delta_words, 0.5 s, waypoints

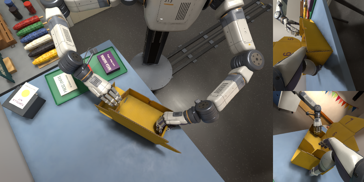R -93 644 229, 25 96 -16, 80 -29 -53, 96, tips 15 -10 123, 21 104 124, 4 104 125, -13 104 122, -28 100 104. L 170 714 79, -28 79 -55, 90 1 -44, 4, tips 14 -40 123, 21 -58 124, 4 -59 125, -13 -63 120, -28 -60 109. Base. Camera 1537, 5 93 36, 100 -5 0

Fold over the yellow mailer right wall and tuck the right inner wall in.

R right 1 down 33 near 1 tipnear 9 tipright 14t500499500i500500500m500500500r500501500l499502499 L left 1 down 9 near 2 tipnear 1 close 4t504479491i499510496m500507497r500499500l500501500 B500500500
